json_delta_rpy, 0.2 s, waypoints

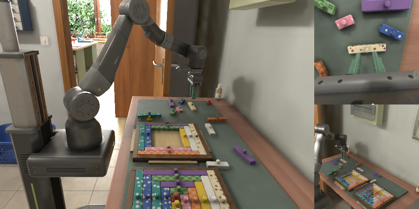R 574 246 85, 0 0 -100, -4 100 0, 26. Base. Camera 326 -776 427, 5 93 -36, 100 -4 4

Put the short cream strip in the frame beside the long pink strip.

{"arm": {"position": {"x": -0.3, "y": 0.7, "z": -16.0}}}
